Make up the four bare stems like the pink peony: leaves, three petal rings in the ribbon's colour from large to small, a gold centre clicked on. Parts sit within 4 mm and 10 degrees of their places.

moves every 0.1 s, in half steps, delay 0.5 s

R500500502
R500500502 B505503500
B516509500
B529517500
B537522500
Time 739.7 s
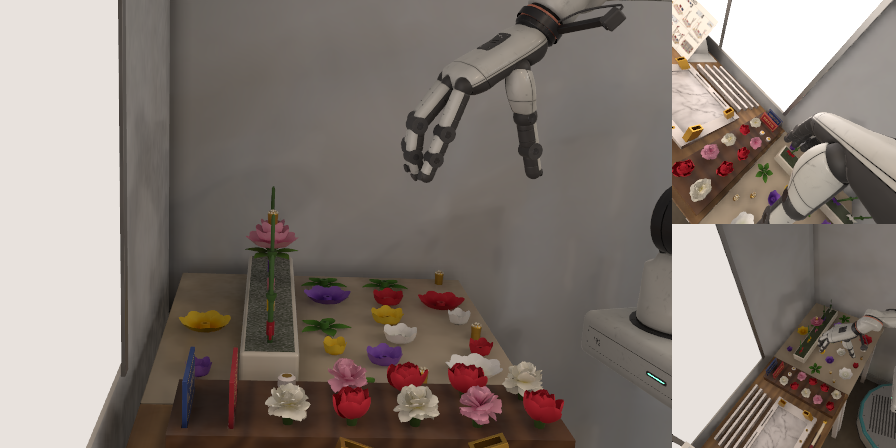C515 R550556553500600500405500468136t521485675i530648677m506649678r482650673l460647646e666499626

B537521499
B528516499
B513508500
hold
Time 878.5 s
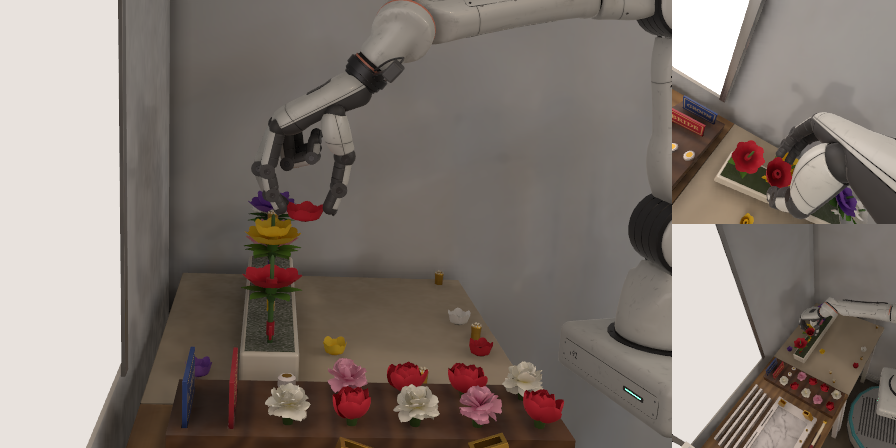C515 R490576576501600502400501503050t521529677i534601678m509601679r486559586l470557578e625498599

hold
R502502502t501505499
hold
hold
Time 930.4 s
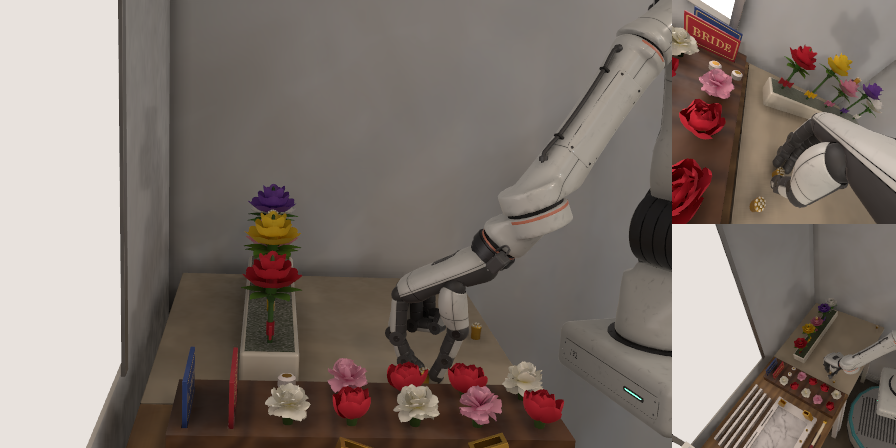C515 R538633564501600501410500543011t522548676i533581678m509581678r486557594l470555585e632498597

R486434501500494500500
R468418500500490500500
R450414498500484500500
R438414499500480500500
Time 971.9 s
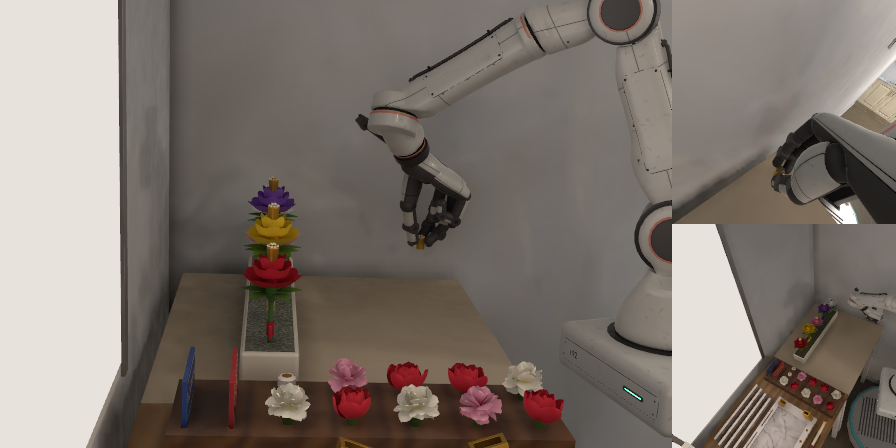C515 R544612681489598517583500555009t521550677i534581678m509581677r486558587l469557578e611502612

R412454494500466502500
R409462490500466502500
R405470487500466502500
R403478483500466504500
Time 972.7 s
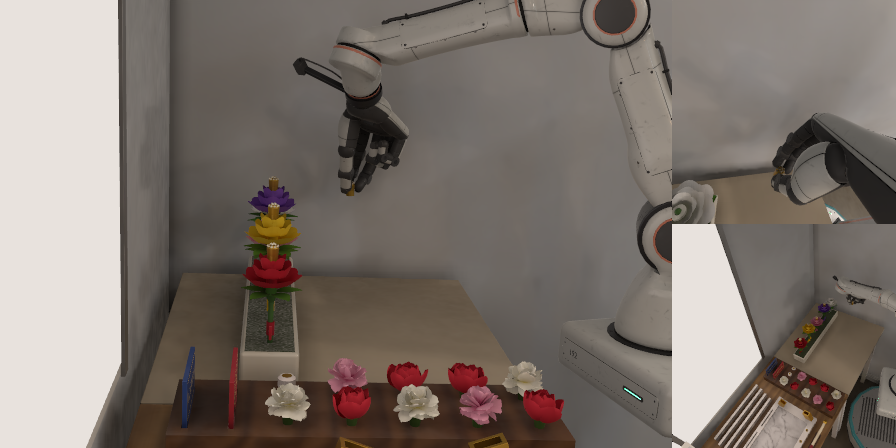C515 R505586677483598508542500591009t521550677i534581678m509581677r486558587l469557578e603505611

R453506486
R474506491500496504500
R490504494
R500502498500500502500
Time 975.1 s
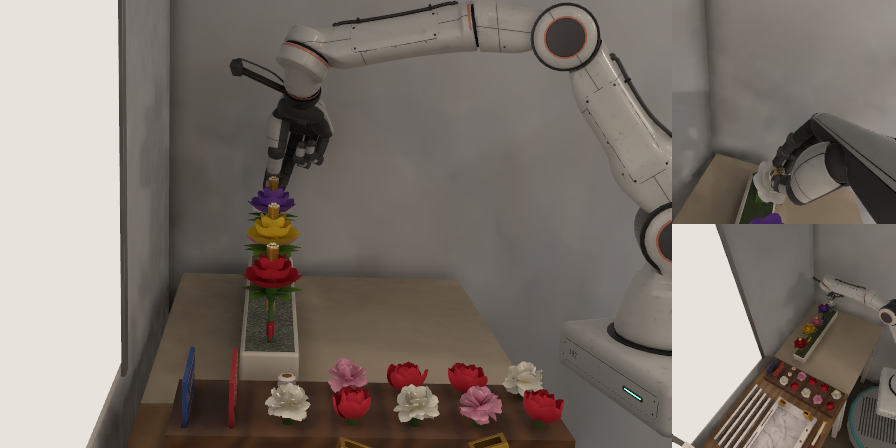C515 R474589668480598503513500599010t521549677i534581679m509580678r486558587l469557578e589513612

Rt500498500m500508502r500501505l501498504
Rm500507502r500500503l501498504
Rt500501500i500500499m500504501r500500503l501499503
Rr500500503l500500502
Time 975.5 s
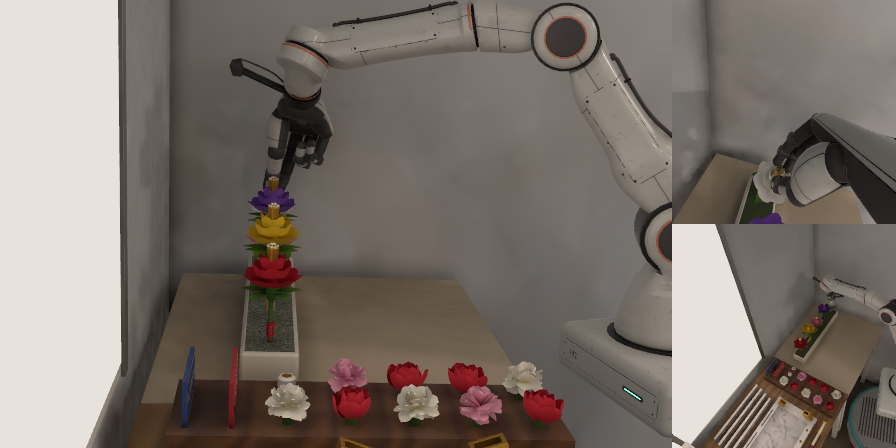C515 R474589668480598503513500599016t521547677i534584679m509583677r486557587l469557578e589513612

Rm500497500r500500502
Rm500496499l500500501
hold
hold
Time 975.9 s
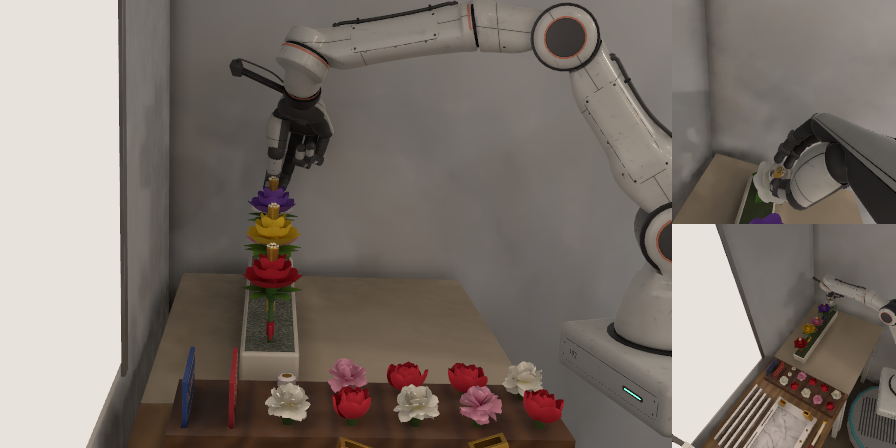C515 R475589669480598503513500599026t521543677i534589679m509592679r486557591l470555583e589513612

R502486498m500499500
R502474500500500498500t500504500i500498500m500497500
R500476500499500488500t500506500i500496500m500495500
R496488500497500478500t500506500m500495500
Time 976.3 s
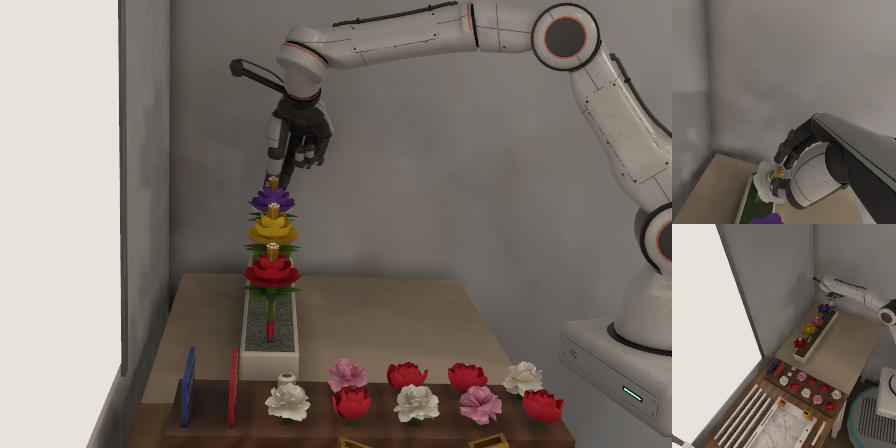C515 R474589668480598503513500599024t521544677i534589678m509590678r486557593l469555584e589513612

R494496500495500474500t500504500i500496500m500495500
R494496500497500474500i500496501m500496500
R498496500497500484500i500501500m500499500
Rt500506498i499499499m500498499r500500499l501501499
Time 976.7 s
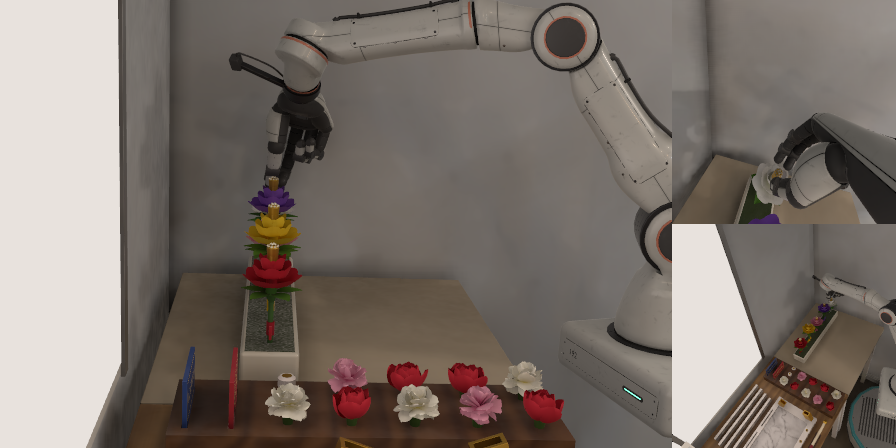C515 R475585669482598503513500599020t521546677i534588678m509588678r486557593l469555584e589513612

Rt500501500i500498500m500499500r500500501l501500500
Rt500502500m500497500r500500501
Rt500503500i500496500m500496500
Ri500494500m500495500
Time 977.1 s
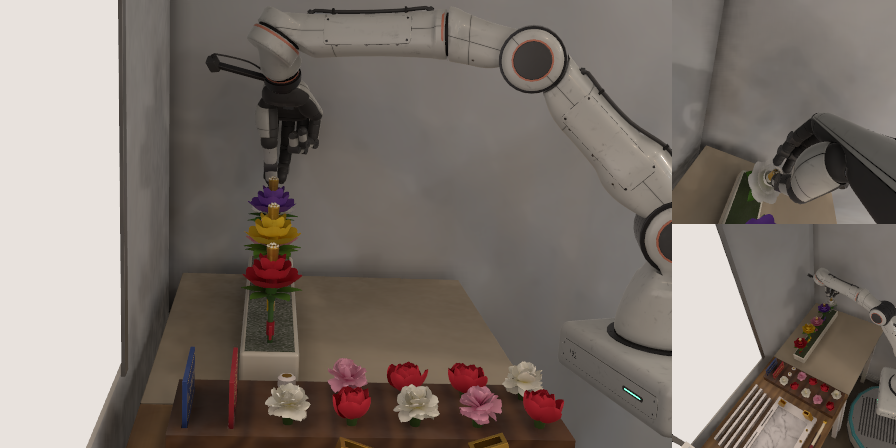C515 R474585668500600500513500599010t521551677i534583678m509582678r486557593l469555584e576524614

Rt500504500m500495500
R502500498t500503500i500494500m500496500
R502506498t500499500i500498500m500499500
R504510500t500505499i499496499m500497499r500500498l500501499
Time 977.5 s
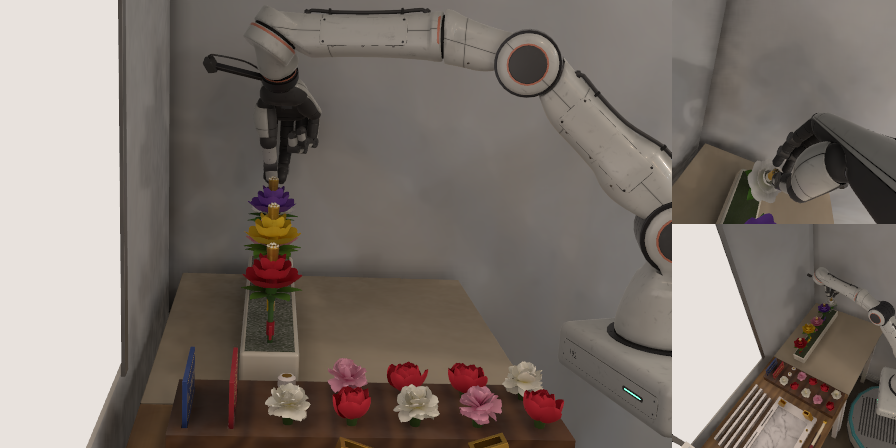C515 R474585668500600500513500599005t521554677i534581678m509579678r486557594l470555584e576524614

R504514500t501511497i498494498m499495498r500500496l500500496
R502516498500500500500t501515495i498493497m499494497r500500496l501500496
R500522498i498493497m499494497r500500496l501501496
R500528500r500500496l501501496
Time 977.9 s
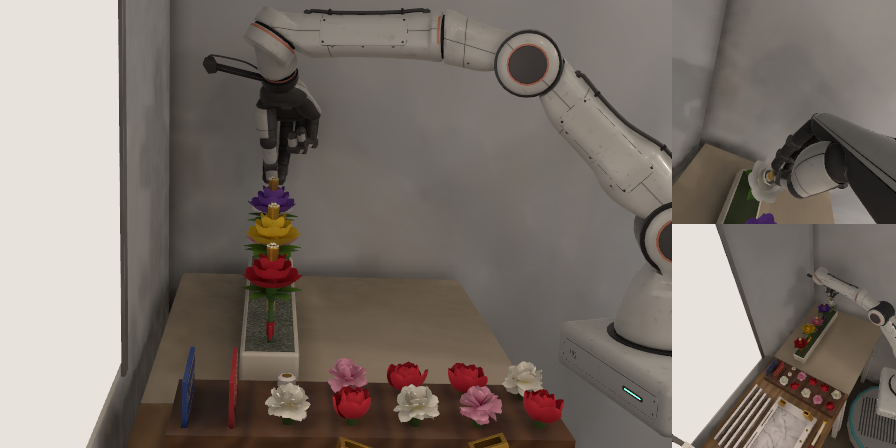C515 R474585668500600500513500599000t522558676i534575678m509574678r486557594l470555584e576524614

R502530500m500495498r500500496
R502532500r499501496l500501497
R500534500r499501496l500501497
hold
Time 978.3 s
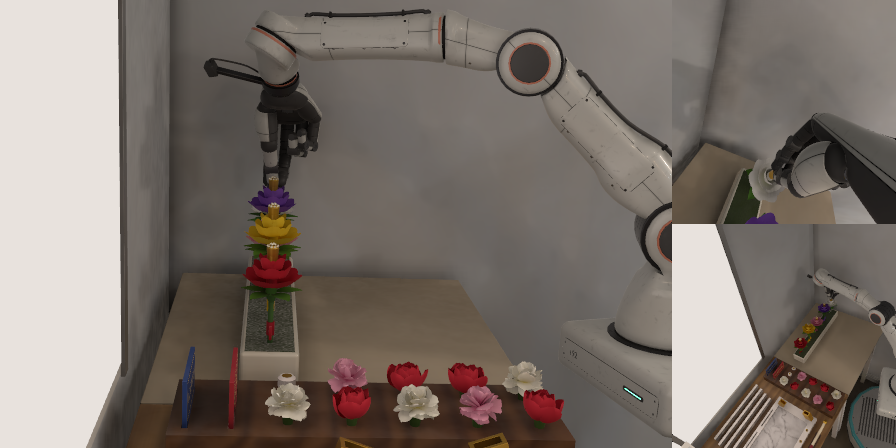C515 R474586668500600500513500599000t521560676i533573678m508572677r486557590l470555581e576524614

Rr500501496l500501497
hold
R500532500
R500520500r499502499l500501499
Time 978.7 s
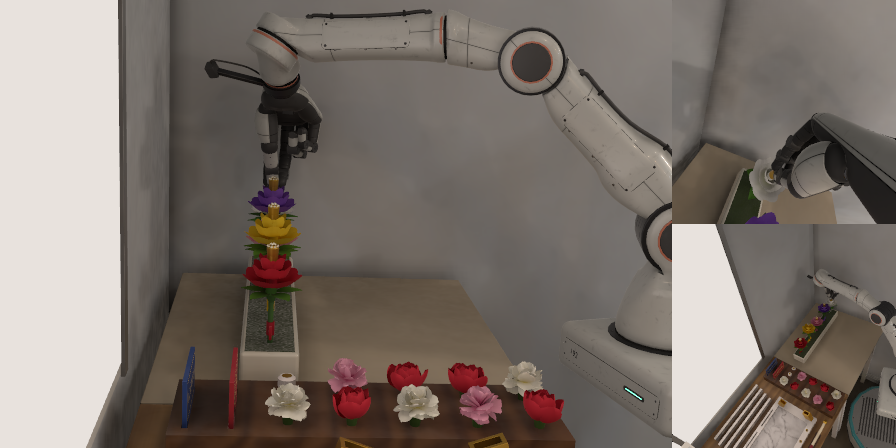C515 R474587668499600500513500599000t521560676i533573678m508571676r486558584l470557576e577523614

R500506500i499494498
R502482500t501499499i501505500m501507501r500500502l501499502
R506456500t500474502i502523502m501530503r500498509l501499505
R526432499t499456502i501539501m500536502r500498507l502496508
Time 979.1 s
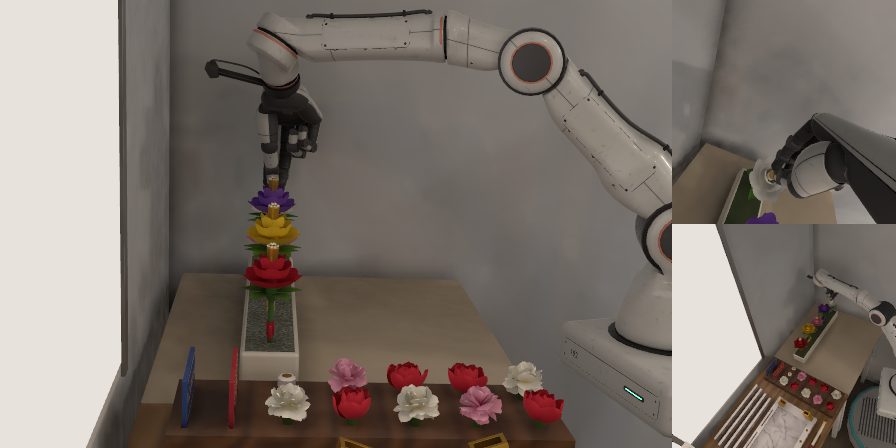C515 R474587668499600500513500599000t521560676i533573678m508571676r486558580l469558573e577523614

R548426498t499462501i500533500m500534500l501498509
R570428495t500480499i498521499r500500503
R584434492i499508499r500500503l500500503
R590440496r500500503l500500502
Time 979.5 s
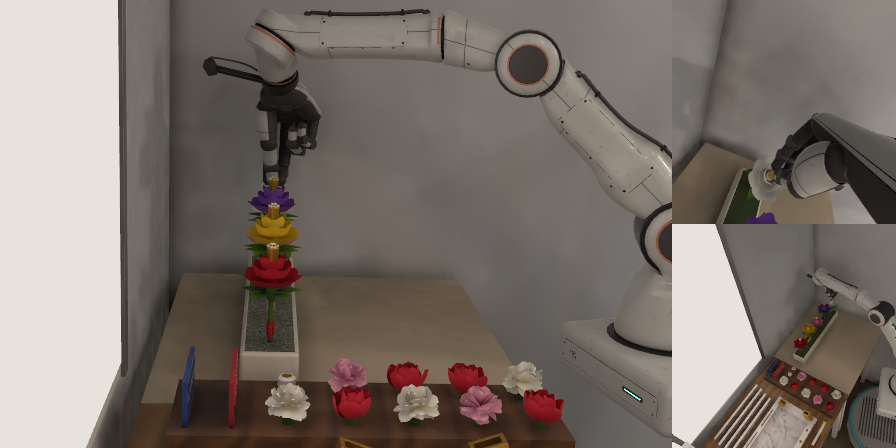C515 R474584668501600500513500599000t522559675i534576678m509576677r486559582l469558574e576524614

R590446504m500501500r500500503
R583454510r500500503
R571460515
R549472512
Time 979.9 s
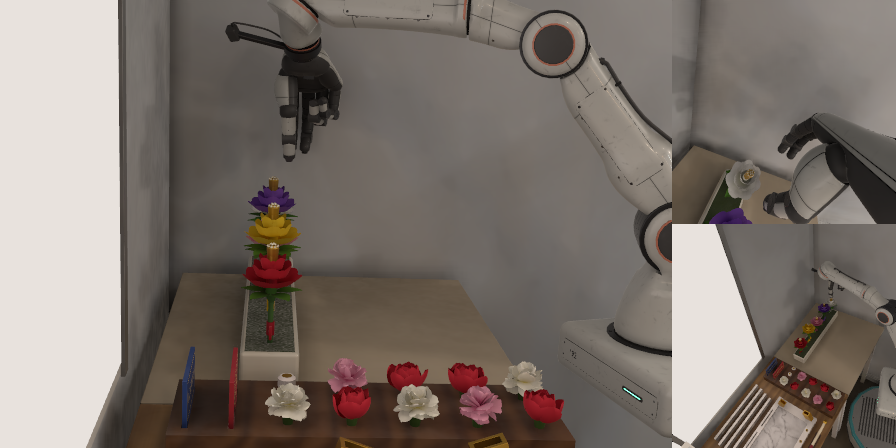C515 R485569668500600500513500599078t521517677i534616679m509616678r486558589l470556583e585516613

R528482507
R514492503
hold
hold
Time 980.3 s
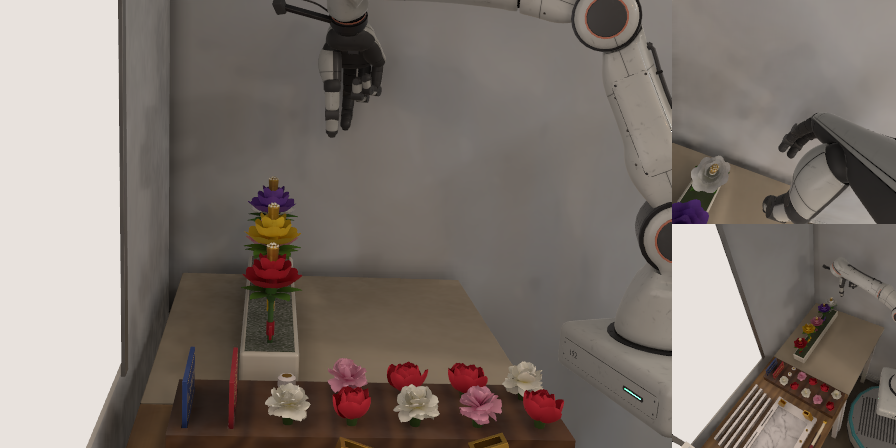C515 R504558669499600500513500599080t521515677i534617678m509617678r486557593l469556585e603505610

hold
hold
hold
hold
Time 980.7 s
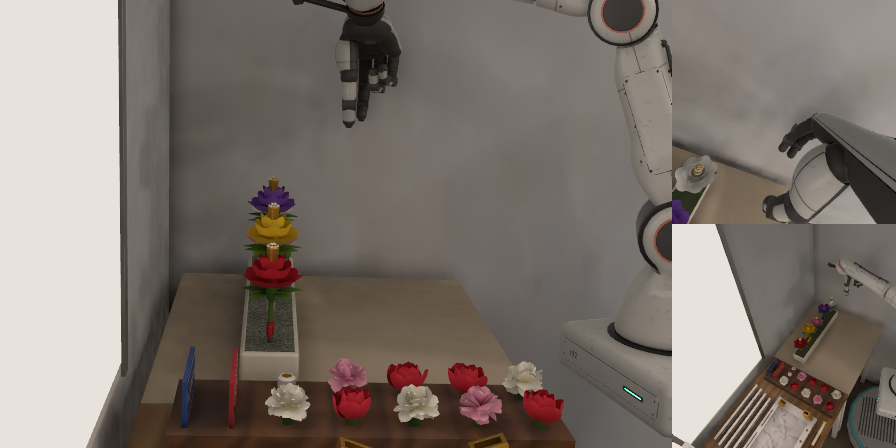C515 R509555671500600500513500599080t521515677i534617678m509617678r486557593l469556585e609503609

hold
hold
hold
hold
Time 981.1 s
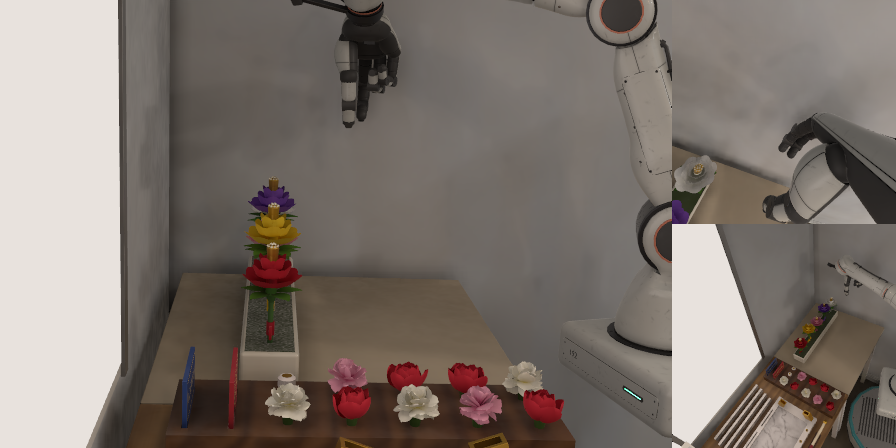C515 R509555671501600500513500599080t521515677i534617678m509617678r486557593l469556585e609503610

hold
hold
hold
hold
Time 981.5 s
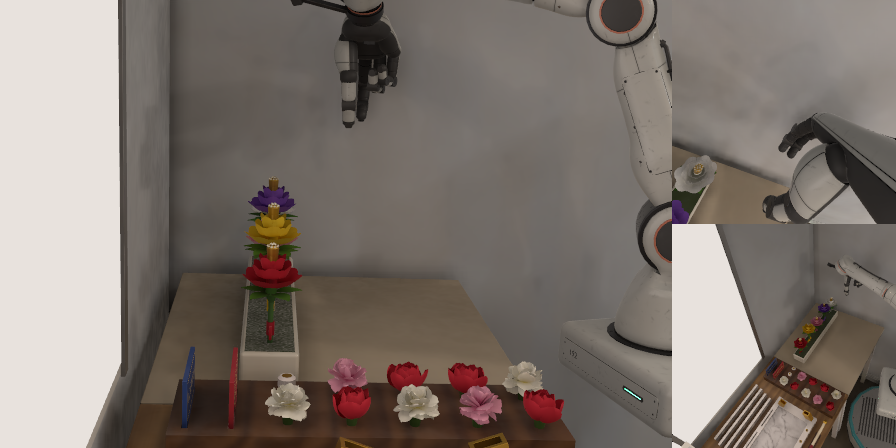C515 R509555671501600500513500599080t521515677i534617678m509617678r486557593l469556585e609503610

hold
hold
hold
hold
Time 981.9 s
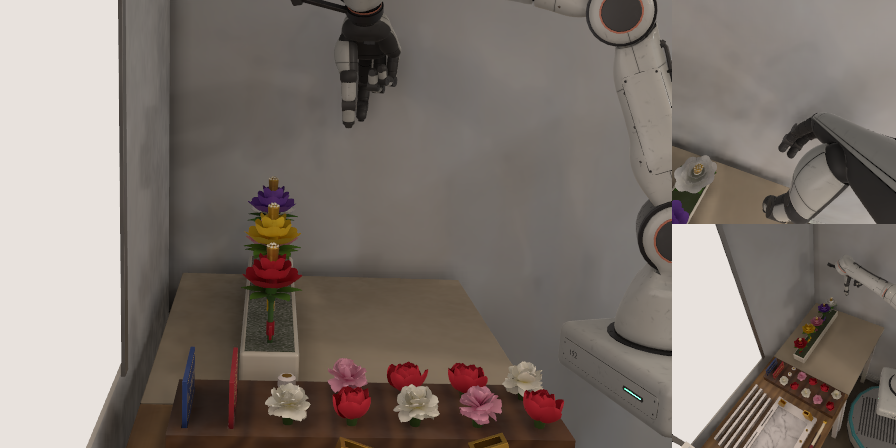C515 R509555671501600500513500599080t521515677i534617678m509617678r486557593l469556585e609503610

done
